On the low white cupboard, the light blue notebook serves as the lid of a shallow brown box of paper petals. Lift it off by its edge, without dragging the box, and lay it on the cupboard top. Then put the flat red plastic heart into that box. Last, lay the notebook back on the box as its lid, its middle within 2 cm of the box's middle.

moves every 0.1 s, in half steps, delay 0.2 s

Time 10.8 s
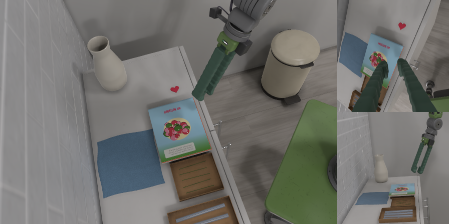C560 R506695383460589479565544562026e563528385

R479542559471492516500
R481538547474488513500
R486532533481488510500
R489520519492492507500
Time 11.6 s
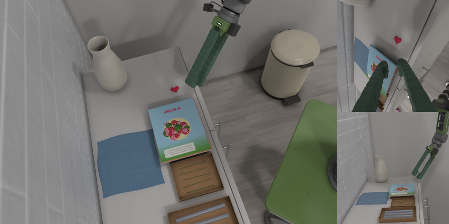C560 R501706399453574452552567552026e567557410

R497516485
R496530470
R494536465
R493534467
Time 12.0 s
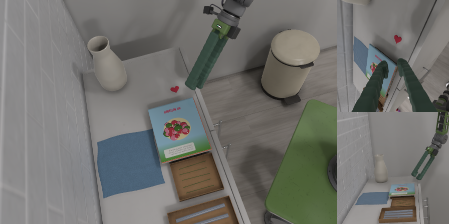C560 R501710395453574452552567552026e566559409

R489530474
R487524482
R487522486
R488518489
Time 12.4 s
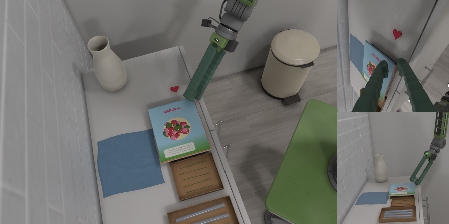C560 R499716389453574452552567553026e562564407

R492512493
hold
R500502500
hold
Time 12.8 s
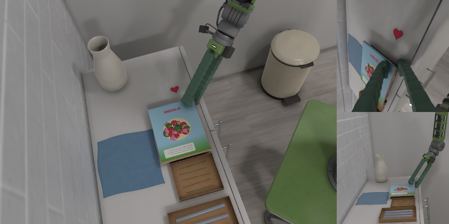C560 R497719388452574452552567552026e560567406

R500502500501500498473
hold
hold
hold
hold
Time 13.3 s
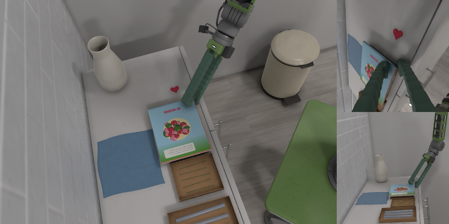C560 R497719388453574453552567553026e560566406

hold
hold
hold
R500502500501500498500
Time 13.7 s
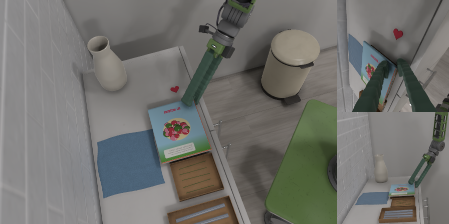C560 R497719388452573452552568552022e560567406

R502500501499500502500
R502496501497502505500
R504494502492502510500
R504490502489500512500
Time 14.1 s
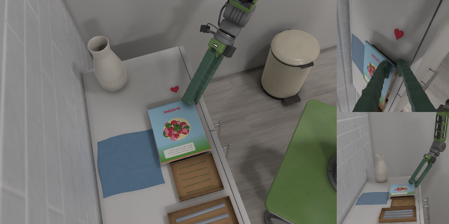C560 R497718388449569449549572549018e562569408

R503490504484500516500
R503488504482500520500
R503486504480500523500
R503484504479500522500
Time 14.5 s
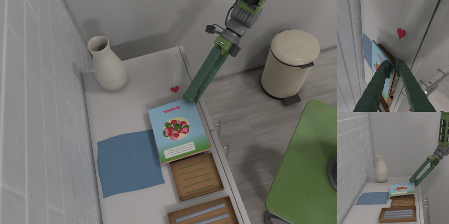C560 R497715388440553440538585537011e568580415

R503482504479500522500
R502480501479500525500
R502478501479500525500
R501476503478502524500
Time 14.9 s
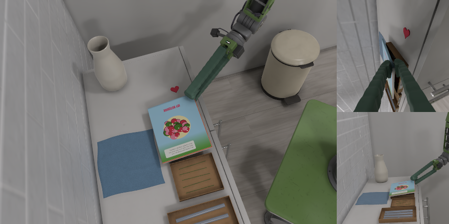C560 R498711389433530432522595521006e573595419

R501472503479502522500
R502472501480502521500
R503476499482500515500
R503484499487500511500
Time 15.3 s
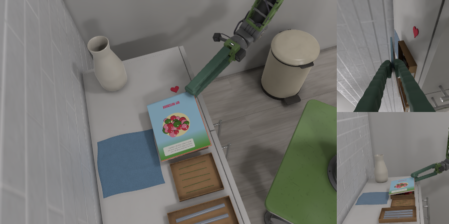C560 R498705389429508430505600506005e577609419

R500490500
R500496500498502504500
hold
hold
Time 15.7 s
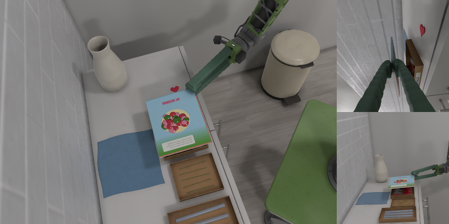C560 R498703389429500430500600500005e578613418

R500500512498508499500
R501500528498516499500
R504498543499526502500
R503498552499530502500
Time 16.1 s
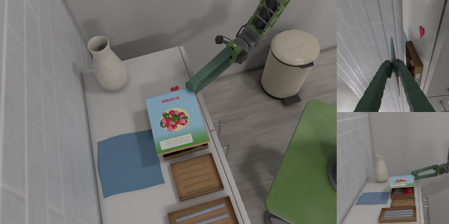C560 R498703392424500435500600500005e580612420

R504498555497534501500
R505498557498534499500
R505498557500534500500
R504498555499532502500
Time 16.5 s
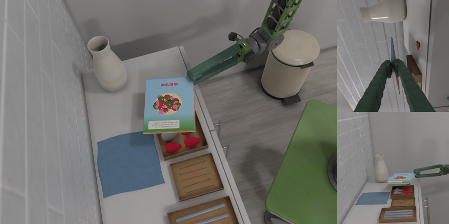C560 R499703404410500456500600500005e584608424

R504498555499534502500
R505498557499534502500
R506498556499534502500
R506498556500534500500
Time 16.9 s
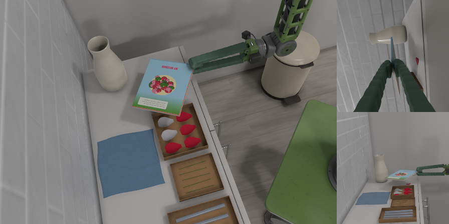C560 R500702417402500482500600500005e586606425

R504498555500534500500
R503500557499534502500
R506506556499536502500
R508518552499532502500
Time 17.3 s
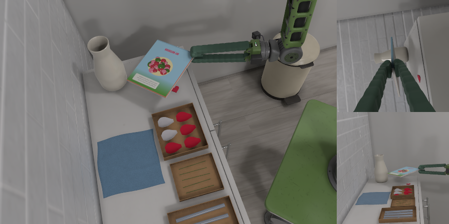C560 R501702429400500508500600500005e583606424

R504544534499522502500
R502570517500510500500
R501576503500504500500
R502566501
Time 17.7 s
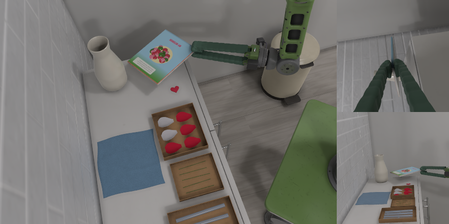C560 R502712437403500525500600500005e581615419

R501552498
R500538500501502498520
R500520500
hold
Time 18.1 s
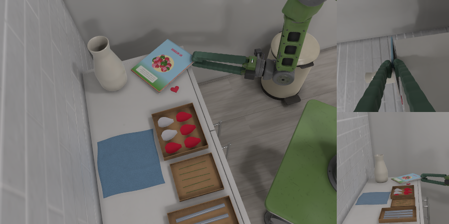C560 R503723438403499526499600500005e583627415

hold
hold
hold
hold
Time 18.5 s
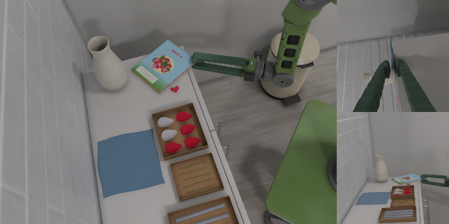C560 R503724438404500526500600500026e583628415

hold
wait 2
R522500494
R541494488498500499494
R540466490496500491500
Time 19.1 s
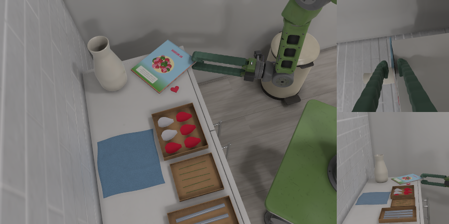C560 R503724437404500526500600501026e584628416

R525438491494500481500
R495430479494498474500
R467440464493496471500
R443462450493498471500
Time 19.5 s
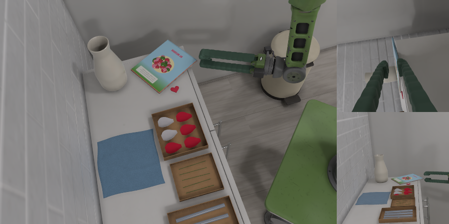C560 R510715435404511527511599497020e581606422

R432482440492498473500
R428492436492498473500
R427492437492500473500
R427492437492500473500
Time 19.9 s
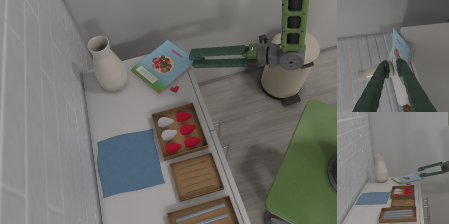C560 R498708424409533525532594491020e562583410

R431492439492500473500
R443492450495500477500
R458494464496500482500
R478498481
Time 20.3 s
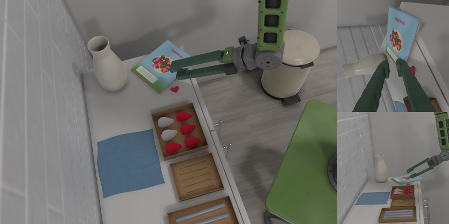C560 R482707410418552522550585486020e549566390

R494498494
hold
hold
R498520499
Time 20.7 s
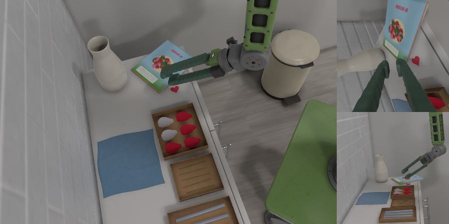C560 R479706407421557522555582485020e548562387

R498540499
R498546499
R498542499
R499534497
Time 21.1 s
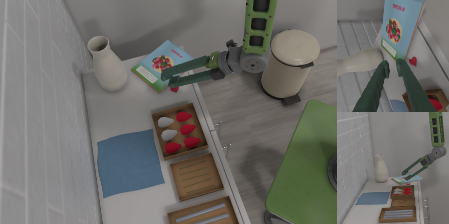C560 R478712406421557522555582485020e546569387

R504524497
R528512495
R555506491
R572508489
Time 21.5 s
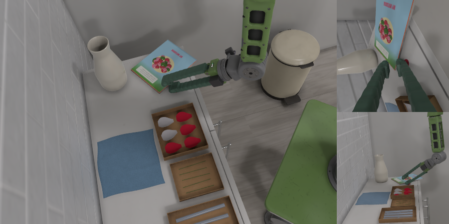C560 R479717406420556522554583485019e546574388

R575508488
R566510488
R549512490
R528510495
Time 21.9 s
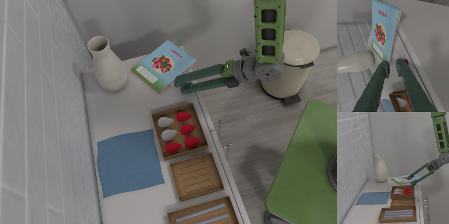C560 R493717404420556522554583486019e549575392

R515508497
R511494497499496497500
R514480499499492497500
R520480502498482499500
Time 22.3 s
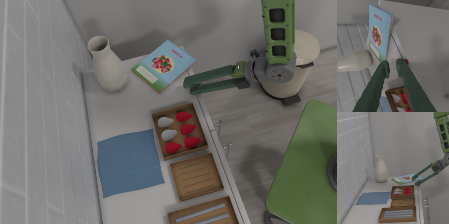C560 R498717403421557521555582486020e550575394

R527488501500472500500
R533492502500466500500
R534494500499466502500
R531502501497466501500
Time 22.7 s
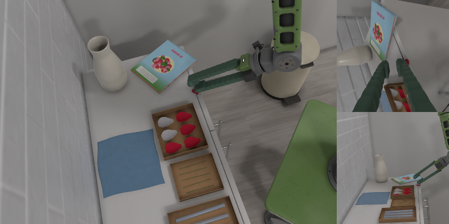C560 R503714403419558509557582494020e561571407

R528512504498466499500
R523520504500466500500
R520528502500470500500
R509538500498482499500
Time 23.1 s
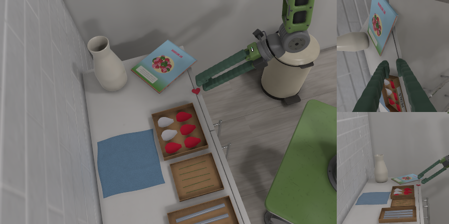C560 R510716403419557486556582510020e574573419

R496542498
R485534494501498498500
R476520494
hold
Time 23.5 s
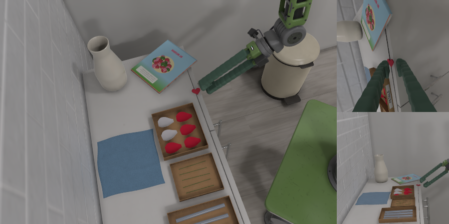C560 R510724403421557478555582515020e575581421

R494502499
hold
hold
R498504499
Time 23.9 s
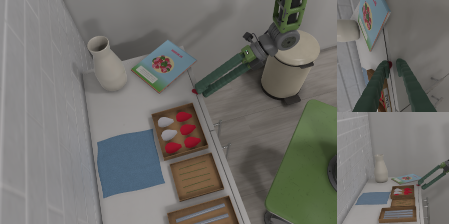C560 R507725403421557479555582515020e573581420

R497506501
R497508501
R500508500
R506506501
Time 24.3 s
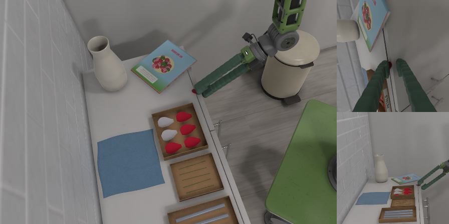C560 R507726403421557479555582515020e573582419

R508504502
R506496501
R504490500
R497490501
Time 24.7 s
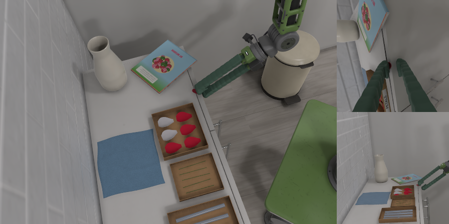C560 R508727403421557479555582515020e574582420

hold
R496500500
hold
R500500500
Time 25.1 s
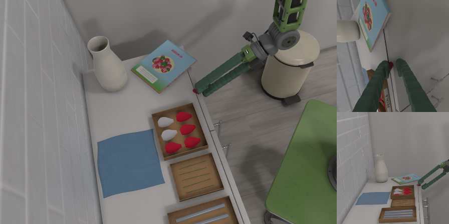C560 R507725403421558479556582515020e573581420

hold
R500502500
R498504499
R494508499
R496508500
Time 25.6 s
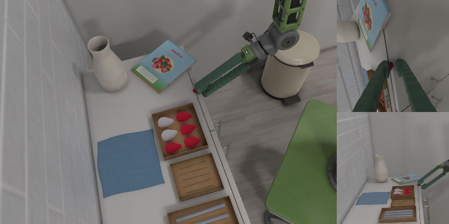C560 R507726403421557479556582515020e573582420

R498506499
hold
hold
R501504498500500500480
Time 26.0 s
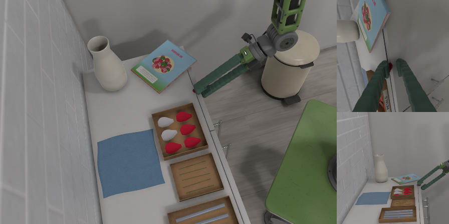C560 R506726403421557479555582515020e573583419

hold
hold
hold
hold
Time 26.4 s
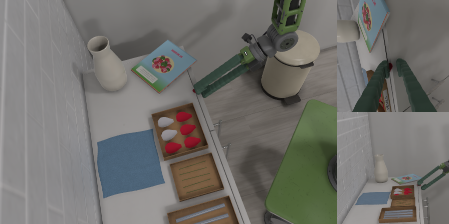C560 R506727403420557479555582515020e573583420

hold
R503506499
hold
hold
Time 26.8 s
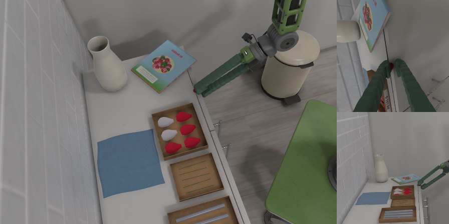C560 R507726403420556479554583515010e573583420

hold
hold
hold
R498506499
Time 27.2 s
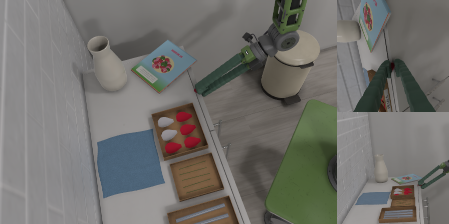C560 R507725403420556479554583515007e573583420

R499500497
R501494498
R501488498
R499478497
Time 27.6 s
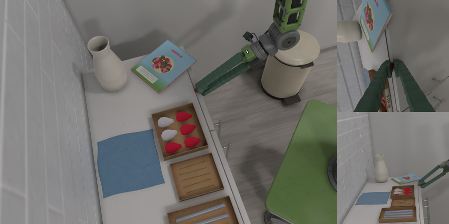C560 R507724403420556479554583515003e574581420

R496470498
R486466497
R481466494
R476474494
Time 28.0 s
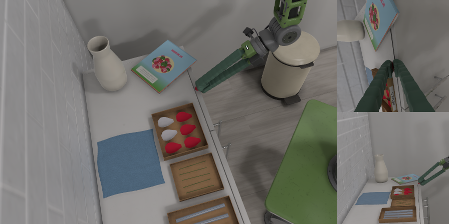C560 R505717402421557479555582515001e572574419

R480482496
R488492498
hold
hold
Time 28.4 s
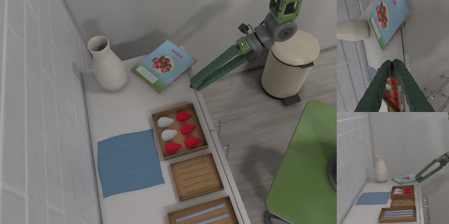C560 R502714402421557479555582515001e570570416

hold
R494490481500504496500
R486482458501508489500
R479476434503512481500
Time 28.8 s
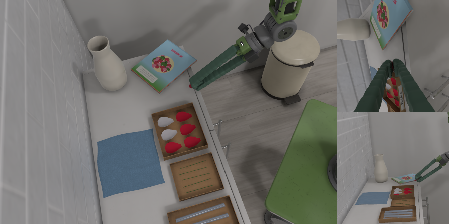C560 R501713400421558479556582514001e569568414

R475472420503516479500
R473478412504516477500
R473486408504516477500
R473496408503516479500
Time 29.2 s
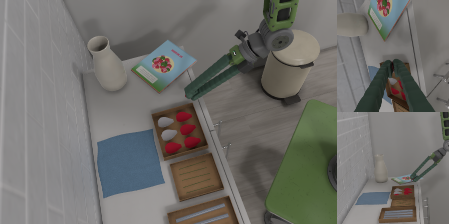C560 R496708384429570489569572509001e554553393

R474504410503516479500
R477508426502514483500
R484508446502510488500
R492504473501506494500
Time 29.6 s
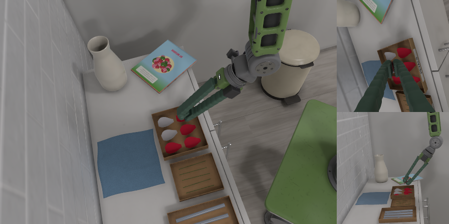C560 R490708365440580499580560502001e544545365

R498500492499502497500
hold
R499500502
hold
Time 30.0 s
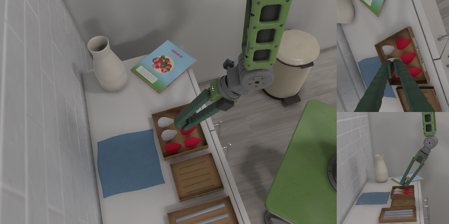C560 R490708361443582500582557500001e543544359

hold
R501508498500500491500
R503518495500500484500
R502526492501500482500
R502530492500500484500
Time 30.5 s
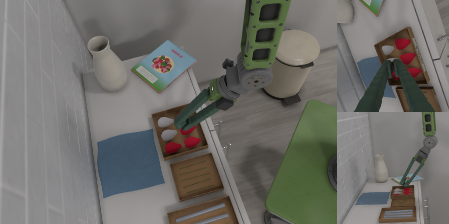C560 R489710361446584500584554500001e543544358

R503532495500500488500
R503528499500500496510
R500516500
hold
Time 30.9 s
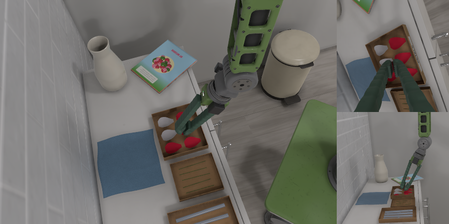C560 R490716359455589500589545500001e541547357

hold
hold
hold
hold
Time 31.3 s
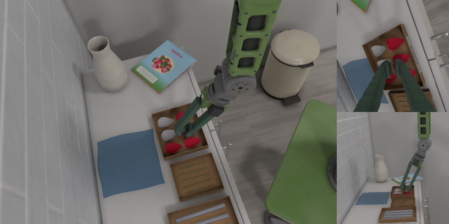C560 R490717359455589500589545500016e541548356

hold
R511478501500500504500
R523456504501502510510
R527442513503504520500
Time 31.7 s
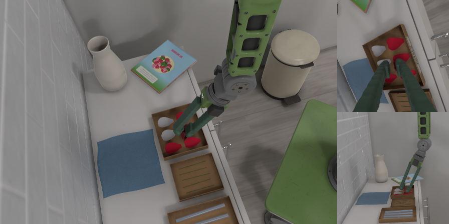C560 R491714360453588500588547499016e542547357

R523442529504508530500
R524468561505508532500
R524498589504508534500
R527516601504508534500
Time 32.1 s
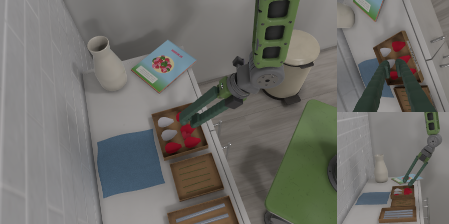C560 R497705366438578505578562497020e544544363

R527520601504508534500
R527518601504508534500
R527518601504510534500
R527516601504510534500
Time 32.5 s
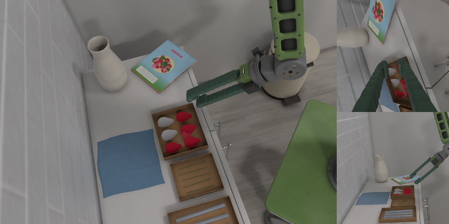C560 R502708389421560511560580495026e549564390

R526516599507508533500
R528516599507508533500
R528518599504510534500
R528516599504510534500
